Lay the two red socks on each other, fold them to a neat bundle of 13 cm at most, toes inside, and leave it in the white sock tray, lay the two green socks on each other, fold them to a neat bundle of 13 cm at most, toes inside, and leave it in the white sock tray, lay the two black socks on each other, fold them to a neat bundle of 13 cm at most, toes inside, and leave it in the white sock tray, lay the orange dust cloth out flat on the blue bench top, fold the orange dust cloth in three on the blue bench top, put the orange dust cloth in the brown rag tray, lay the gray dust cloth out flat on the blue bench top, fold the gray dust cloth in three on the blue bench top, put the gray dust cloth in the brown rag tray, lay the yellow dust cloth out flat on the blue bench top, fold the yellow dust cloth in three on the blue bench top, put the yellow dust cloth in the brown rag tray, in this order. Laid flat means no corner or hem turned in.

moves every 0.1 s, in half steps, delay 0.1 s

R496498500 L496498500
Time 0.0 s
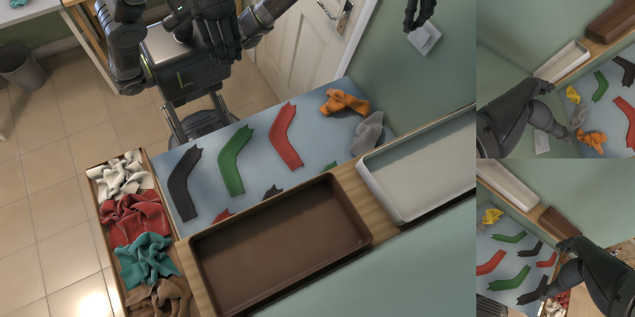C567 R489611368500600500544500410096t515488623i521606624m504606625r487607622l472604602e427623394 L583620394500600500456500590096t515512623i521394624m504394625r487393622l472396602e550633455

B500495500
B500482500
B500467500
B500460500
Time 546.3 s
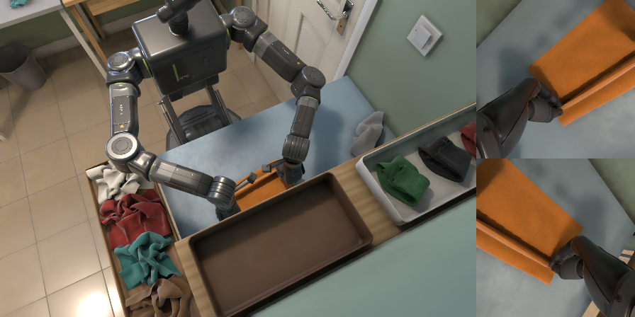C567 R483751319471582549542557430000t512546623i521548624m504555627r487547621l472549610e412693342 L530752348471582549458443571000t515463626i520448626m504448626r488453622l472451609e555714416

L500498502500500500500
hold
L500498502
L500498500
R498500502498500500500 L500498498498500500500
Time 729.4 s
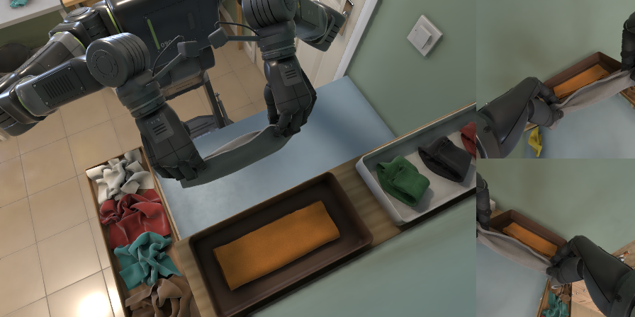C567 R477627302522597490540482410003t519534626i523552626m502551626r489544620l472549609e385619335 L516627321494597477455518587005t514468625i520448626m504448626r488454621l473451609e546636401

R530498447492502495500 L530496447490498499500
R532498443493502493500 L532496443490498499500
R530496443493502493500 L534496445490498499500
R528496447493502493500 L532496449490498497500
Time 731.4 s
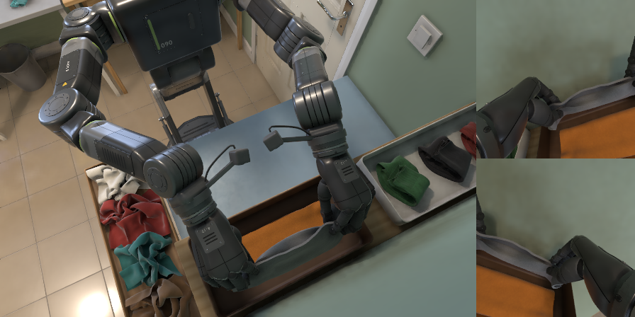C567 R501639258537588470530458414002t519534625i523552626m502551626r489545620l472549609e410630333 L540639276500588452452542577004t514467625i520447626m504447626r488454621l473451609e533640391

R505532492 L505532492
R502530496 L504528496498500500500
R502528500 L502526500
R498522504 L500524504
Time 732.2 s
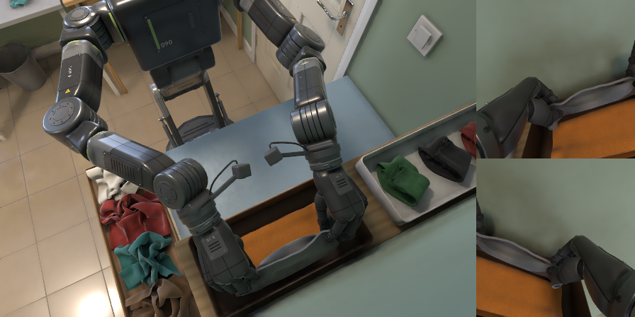C567 R501649257537588470530458414002t519534625i523552626m502551626r489545620l472549609e408635332 L540649276500588453452541577004t514467625i520447626m504447626r488454621l473451609e535646392

R495514512504498504500 L497514514506502501500
R495512513504498504500 L497514514506502501500
R494512515506498505500 L495512513506502501500
R493512513508498505500 L492512515508502501500
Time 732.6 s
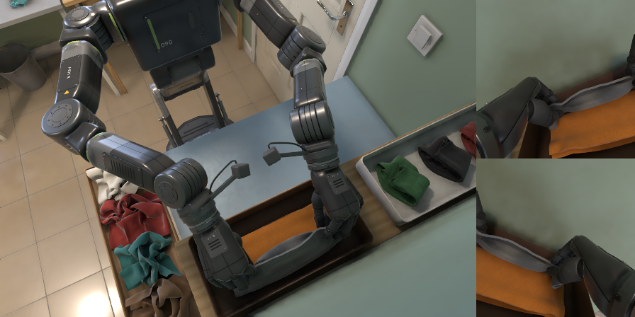C567 R500653259535590474533462413002t519534625i523552626m502551626r489545620l472549609e407636331 L539653278499590456453538579004t514467625i520447626m504447626r488454621l473451609e536648392

R495510513508498505500 L492510515510502501500
R494510515507498507500 L493510513510502503500
R494508515507498507500 L495508513510502503500
R492508515507498507500 L494508515510502501500
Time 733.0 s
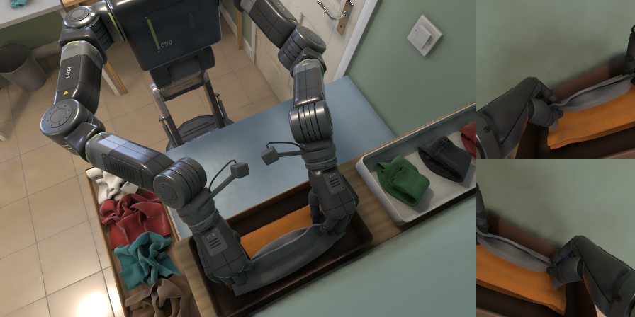C567 R499655261531593479535468412002t519534625i523552626m502551626r489545620l472549609e407635331 L538655280497593462453532582004t514467625i520447626m504447626r488454621l473451609e536648392

R492506515507498507500 L494506515510502501500
R492506515507498507500 L492506515510502501500
R495506513507498507500 L492506515510502501500
R495506513507498507500 L495506513510502501500
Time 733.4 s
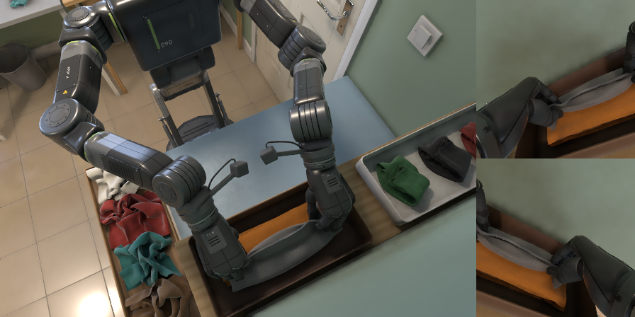C567 R497657264527595484538474411002t519534626i523552626m502551626r489545620l472549609e407635331 L536657283496595469454526585004t514467625i520447626m504448626r488454621l473451609e536647392

R495504512507498507500 L495506512510500503500
R495502510 L497504510508500503500
R497502508504500504500 L497502510506500501500
R497502506
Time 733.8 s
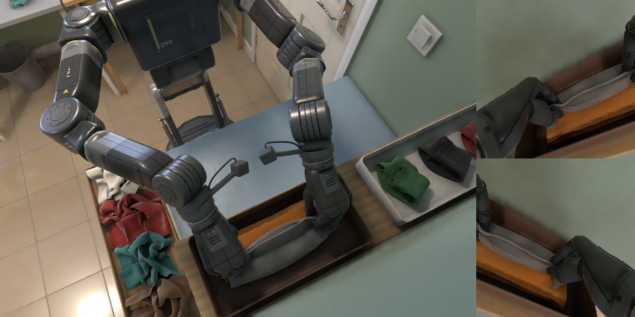C567 R497658265524596488539479411002t519534626i523552626m502551626r489545620l472549609e407635331 L536658284494596474454521586004t514467625i520448626m504448626r488454621l473451609e535646392

hold
hold
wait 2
R497500506 Li499520492
R497500506502500500500t499527489i497487494m502495496r499505501l499504501 L499500506502500500500t503474490i500513495m500504497r500497500l499496501
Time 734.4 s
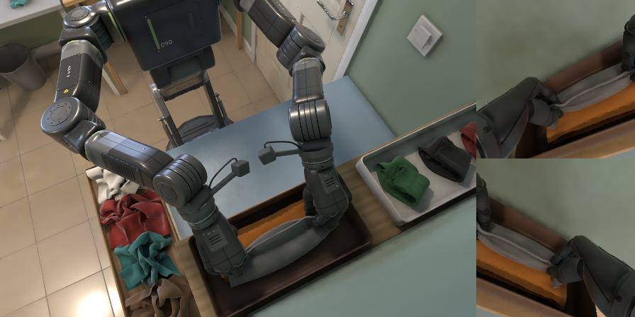C567 R497658266524596488539479410002t519534626i523551626m502551626r489545620l472549609e408634332 L535658284495596474454521586004t514467625i520448626m504448626r488454621l473451609e535646392

R497498508504500502500t497508496i498503499m501507499r499513501l499510501 L499498508504502502500t501491496i501495500m500494499r499486502l498488501
R497498508t496494499i499509499m501515500r499525503l500520500 L497498510504502502500t500504499i500485500m500486500r499483501l499483500
R497496510504498502500t496490499i499514499m501512499r500520501 L497496510504500500500t500506499i500482499m500489499r500479501l500484499
R497496508504498502500t497489500i499515499m501513500r500514499 L497496508504500500500t500509500i499485497m500488500r501485499l501490499
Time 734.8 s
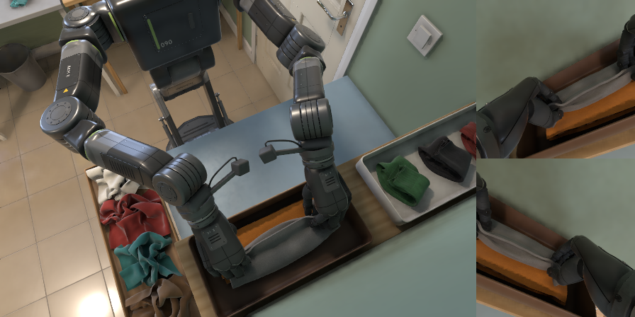C567 R496658267522597490540481410013t517532624i521559626m503561625r488562622l472563610e408634332 L535658286493597476455518587014t515468624i521441627m504438625r487440622l471437610e535646392

R497494508504500502500i499512499m501510500r500508498l501505500 L495494508504500502500i499488497m500494500r501489499l501494500
R497494508504500502500t500498500i500504500m501508500r500506499 L495494508504502502500t500502500i500497500m500497501r501497499
R497492510504500502500t500501500i501498500r500501501 L497494510504502500500i500502501r500501500
R497492510504498502500m500499500r500497501 L497494508504502500500t500494500i500499501r499505501l500502500
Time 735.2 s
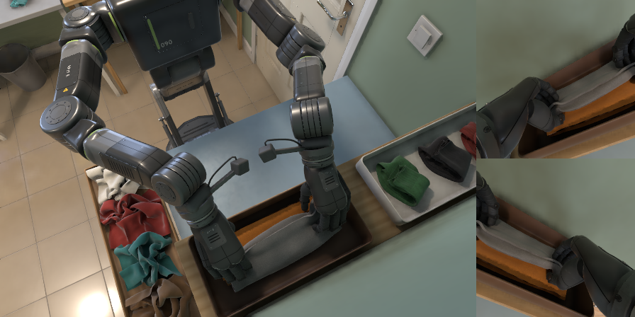C567 R495658268520598493540485410033t515524624i521571625m505573625r488572621l473571610e408633332 L535658287493598479455515588030t515476624i521429625m504431626r488429621l473429610e535645392

R499492508504498502500m499496500 L497492508504500502500t501490498i500501500m500501499
R497492508504498502500i500499500 L497492508506500503500t501488498i500502500m500502499r500504500
R497488508504500502500m500497500 L497490510506500503500t500493498i500502499l500501500
R497488508504500502500m500498500 L495488508504502502500t500498500i500501500l500501500
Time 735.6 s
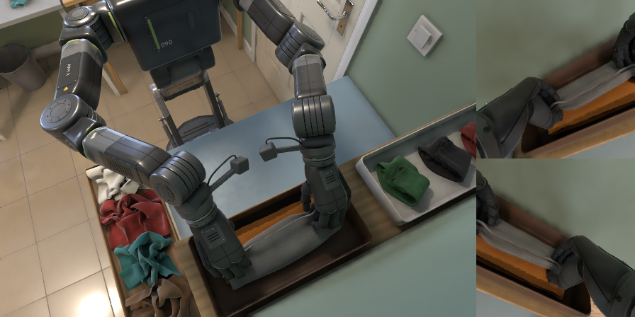C567 R495657269519598496542488410029t515525624i521569625m504570625r488569622l473571610e409632332 L534657288491598482455512589019t516466623i521430625m504432625r487433622l473431610e534644391

R499486508504500502500 L497486508504500502500t500502501i500499500r500502500l500502500
R497486508 L497484508t500503501
R497484508502500500500 L497484508502500500500t499510502i500501501m500499501r500497500l500497500
R495482508 L497484508
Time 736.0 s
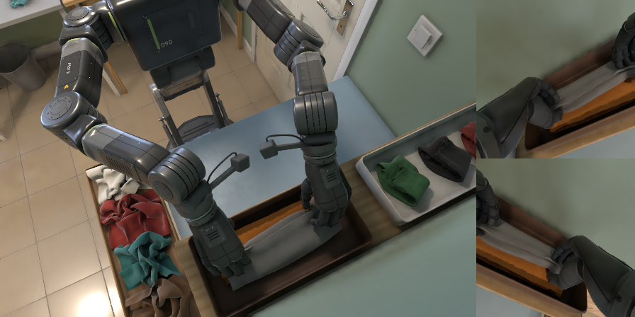C567 R494654270518598498542491410028t515525624i521569625m504568625r488569622l473571610e410631333 L533654289490598485455509589021t515468624i521430625m504433625r488434621l473432610e533641391

R497480508 L497482508
R497480508 L497480510
R497478508 L497478510
R497476508 L499476508
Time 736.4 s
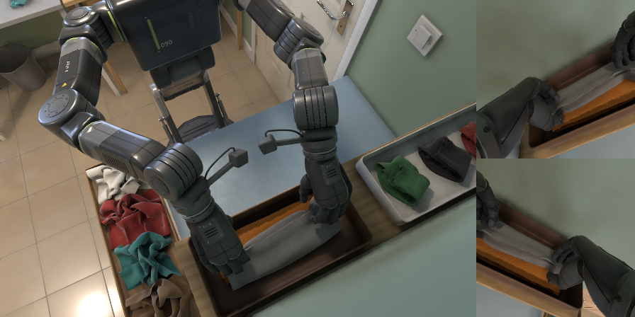C567 R494651271518598498542491410028t515525624i521569625m504568625r488569622l473571610e410629333 L533652290490598485455509589028t515475625i521431626m504432626r488431621l473429610e533639391

R497474508 L499474508
R497474510 L497472510
R495470510 L495470512
R495470512 L495470512
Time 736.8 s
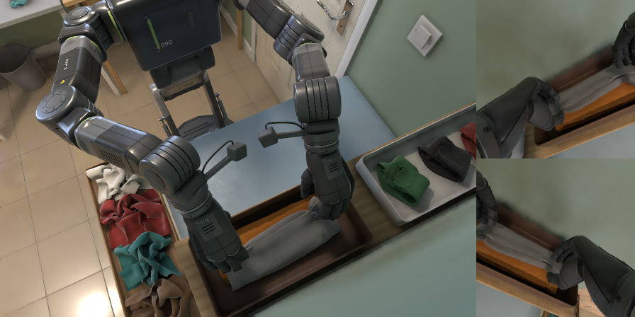C567 R493646272518598498542491410028t515525624i521569625m504568625r488569622l473571610e410626333 L533646291490598485455509589028t515475625i521431626m504432626r488431621l473429610e532636391

R495468512498500500500 L495470512498500500500
R497470512 L495470512
R497476510 L497474510498500500500
R497482510 L497482508
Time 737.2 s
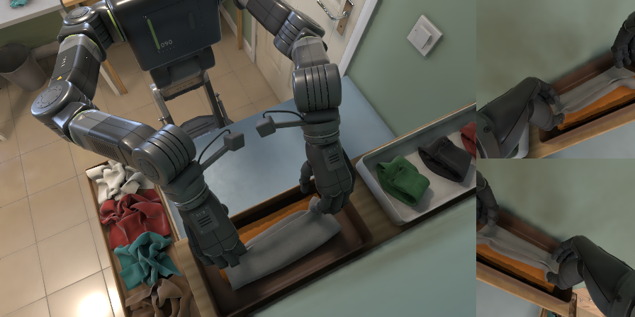C567 R493641273518598498542490410028t515525624i521569625m504568625r488569622l473571610e409624334 L532641292490598484455510589028t515475625i521431626m504432626r488431621l473429610e532634391

L499490506
R500494504498500498500
hold
hold
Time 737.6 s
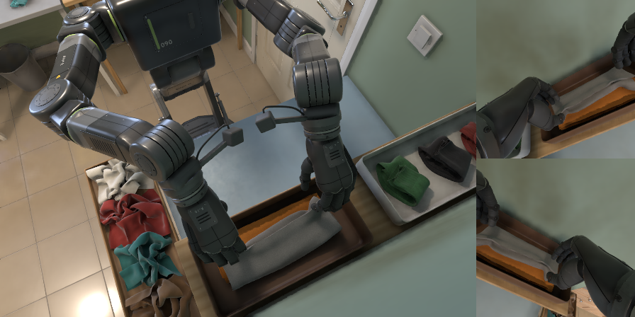C567 R493640274519598497542489410028t515525624i521569625m504568625r488569622l473571610e409623334 L532640292490598484455510589028t515475625i521431626m504432626r488431621l473429610e532633391

hold
hold
hold
L499498506
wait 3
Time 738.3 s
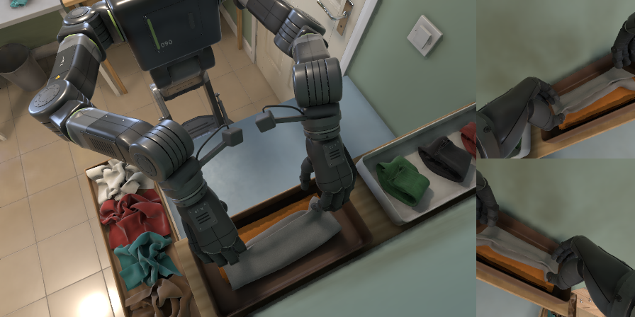C567 R492640274519598497542489410028t515525624i521569625m504568625r488569622l473571610e408623334 L532640293490598484455510589028t515475625i521431626m504432626r488431621l473429610e532633391

R489490513 L498492518498500500500
R479484524498500500500 L494484534
R468476539 L493478550496500498500e540510522
R463474548496500500500 L488474559
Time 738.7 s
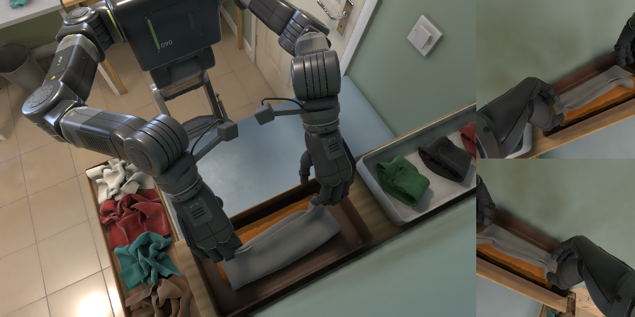C567 R490638276519598496542488410028t515525624i521569625m504568625r488569622l473571610e406623334 L531638296490598483455511589028t515475625i521431626m504432626r488431621l473429610e535635393

R460474554 L483476565496500498500
R464478556498500498500 L479478564
R468482557498500498500 L475484562498498500500
R470486557498500500500 L474486560498498500500
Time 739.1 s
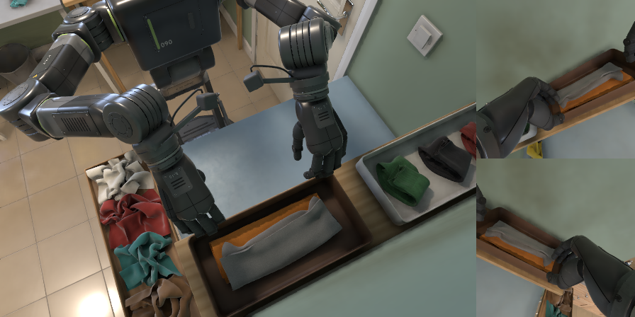C567 R482633288521598494541485410028t515525624i521569625m504568625r488569622l473571610e392622333 L527633310492598480455515588028t515475625i521431626m504432626r488431621l473429610e545638399

R470488559498500500500 L469488561
R469490561498500500500 L471488561498500500500
R472490559498500500500 L472490559
R474492554498500500500 L474492552e516502516
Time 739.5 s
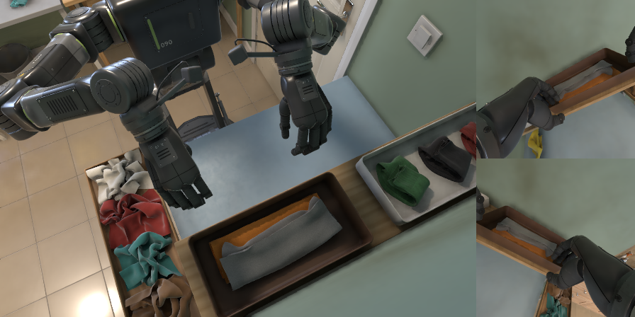C567 R476632299521597492541483410028t515525624i521569625m504568625r488569622l473571610e384621334 L521631321493597478454517587028t515475625i521431626m504432626r488431621l473429610e549640402

R479494542 L479496542500500500500
R485498531500500500500 L485498531500500498500
R492498517500500500500 L492498517
L497498508
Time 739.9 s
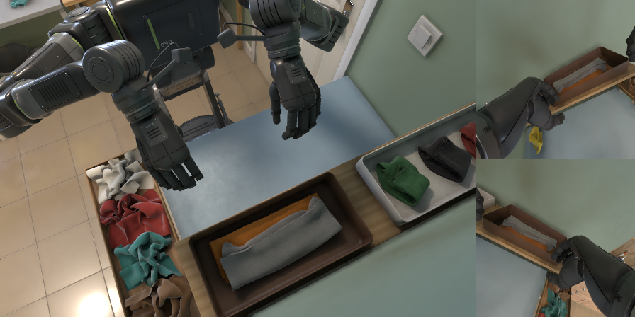C567 R473631305521597491541483410028t515525624i521569625m504568625r488569622l473571610e380621335 L518631327494597477455517587028t515475625i521431626m504432626r488431621l473429610e550640404

hold
hold
hold
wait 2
R502498504
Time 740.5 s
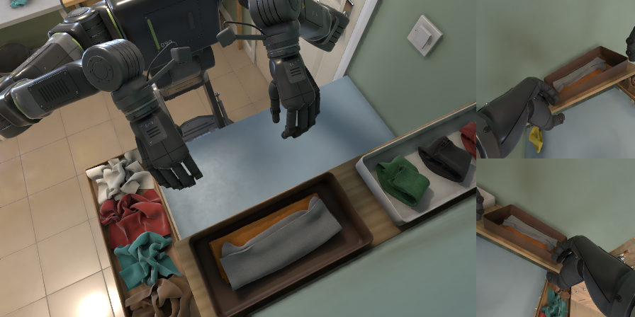C567 R473631305521597491540483410028t515525624i521569625m504568625r488569622l473571610e380621335 L518631327494597478455517588028t515475625i521431626m504432626r488431621l473429610e550640404

hold
R502498504
hold
hold
Lt510517500i500507500m500507501r499506501l500510499
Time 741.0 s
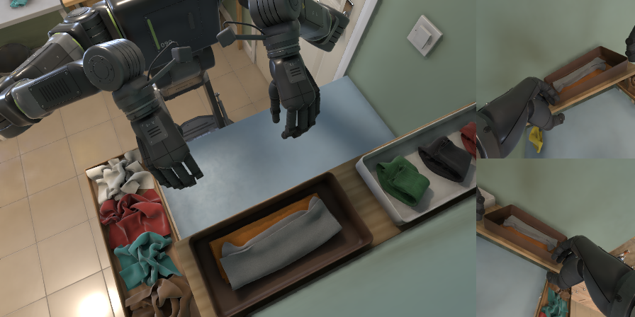C567 R473631305521597491540483410028t515525624i521569625m504568625r488569622l473571610e380621335 L518631327494597478455517588028t515475625i521431626m504432626r488431621l473429610e550640404

Lt509525501m500512496r499512496l500511499
Lt509526500m501512495r500512496l500511498
Lt509525497m501511495r501511496l502510497
Lt509523494m501511494r502510495l503509497
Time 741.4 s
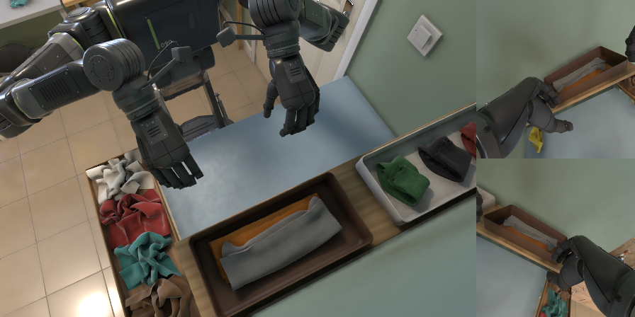C567 R473631305521597491541483410028t515525624i521569625m504568625r488569622l473571610e380621335 L518631327494597478455517588044t524500626i521438626m505444622r487443618l473441608e550640404

Lt509521493m500510494r501510494l504509496
Lt510518491m500510493r501510494l504509496
Lt511512492m500509492r501509493l503508495
Lt511508493m500509492r502509493l503508495
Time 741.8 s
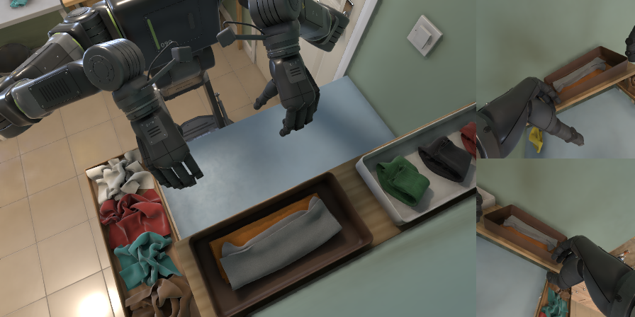C567 R473631305521597491541483410028t515525624i521569625m504568625r488569622l473571610e380621335 L518631327494597478455517588061t537523618i521438626m505456615r489455612l477453603e550640404

Lt512504495m500508492r502509493l503508495
Lt509501497m500508492r501508492l503507494
Lt508501497m500507491r501508492l503507494
Lt511502494m500507491r501507492l503507493
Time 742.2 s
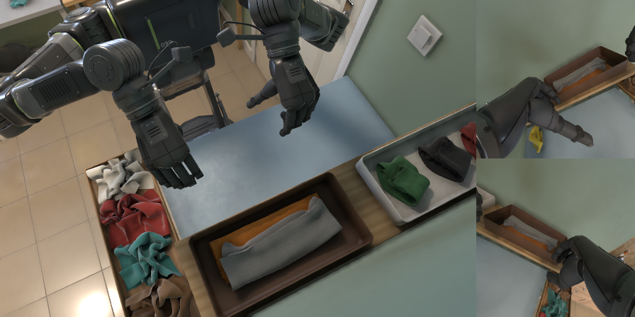C567 R473631305521597491541483410028t515525624i521569625m504568625r488569622l473571610e380621335 L518631327494597478455517588058t552527612i521438626m505468602r491467601l480463595e550640404

Rt510482500i500494500m500494501r499494501l500490499 Lt512501494m500506491r501506491l504506493
Rt509476501m500489495r499488496l500489499 Lt511500494m500504492r501506491l504506493
Rt509475500m501489495l501489498 Lt508500496m500502494r500506491l504505493
Rt509476497i500498500m501489495r501489496l502490497 Lt507500497m500500496r500504492l503503494
